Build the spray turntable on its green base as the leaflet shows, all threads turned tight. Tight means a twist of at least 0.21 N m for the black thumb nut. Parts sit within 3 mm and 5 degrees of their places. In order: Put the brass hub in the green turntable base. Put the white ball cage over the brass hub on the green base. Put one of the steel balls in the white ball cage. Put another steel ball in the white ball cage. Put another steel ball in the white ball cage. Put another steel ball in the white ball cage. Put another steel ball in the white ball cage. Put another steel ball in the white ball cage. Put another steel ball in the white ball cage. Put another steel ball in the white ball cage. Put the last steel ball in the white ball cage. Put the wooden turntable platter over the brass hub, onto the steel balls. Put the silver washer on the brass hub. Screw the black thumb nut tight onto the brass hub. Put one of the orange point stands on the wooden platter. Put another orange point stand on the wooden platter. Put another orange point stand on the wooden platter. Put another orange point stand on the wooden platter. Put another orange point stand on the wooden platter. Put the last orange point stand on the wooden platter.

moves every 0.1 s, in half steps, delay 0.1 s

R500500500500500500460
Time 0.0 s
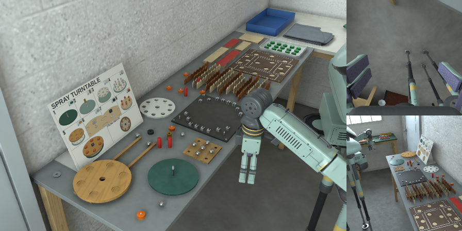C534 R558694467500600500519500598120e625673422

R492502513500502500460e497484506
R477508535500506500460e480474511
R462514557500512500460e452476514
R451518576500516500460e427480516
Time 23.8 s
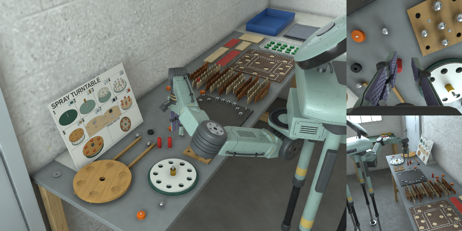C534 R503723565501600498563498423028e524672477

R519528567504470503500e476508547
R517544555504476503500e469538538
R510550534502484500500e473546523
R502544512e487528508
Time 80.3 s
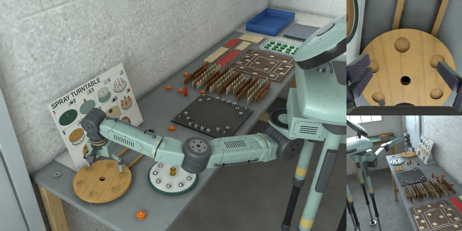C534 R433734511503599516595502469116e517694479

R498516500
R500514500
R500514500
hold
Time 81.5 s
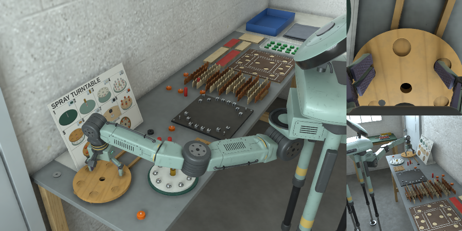C534 R433738511503599516595502470110e517696479

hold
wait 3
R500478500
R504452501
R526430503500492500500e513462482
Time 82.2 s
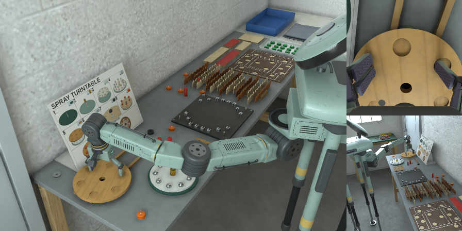C534 R433736511503599517595502470110e516694480

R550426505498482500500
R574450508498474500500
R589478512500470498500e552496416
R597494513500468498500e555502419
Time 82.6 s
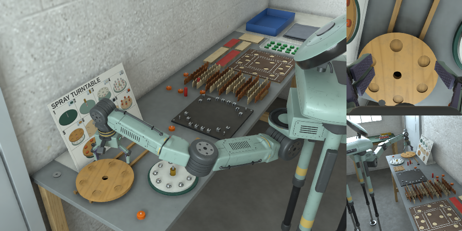C534 R445723513500599515599503484110e525689465

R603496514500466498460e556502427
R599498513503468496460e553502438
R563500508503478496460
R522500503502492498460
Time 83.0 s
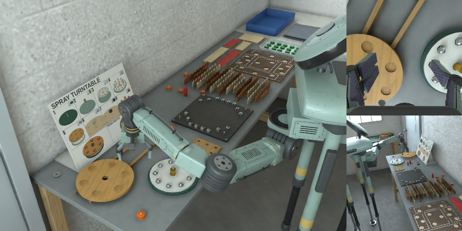C534 R465723516496599515600503507091e536689452

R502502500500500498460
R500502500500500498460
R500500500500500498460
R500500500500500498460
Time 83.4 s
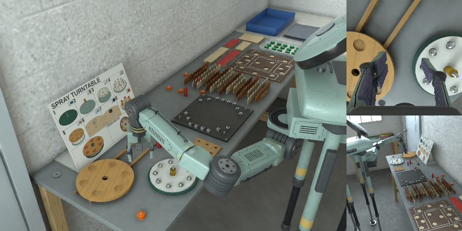C534 R466723516496599515600502509056e536689452

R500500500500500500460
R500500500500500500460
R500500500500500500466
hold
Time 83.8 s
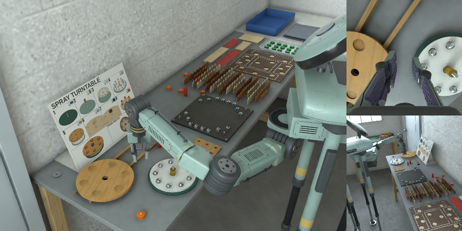C534 R466723516497599515600502509020e536689453

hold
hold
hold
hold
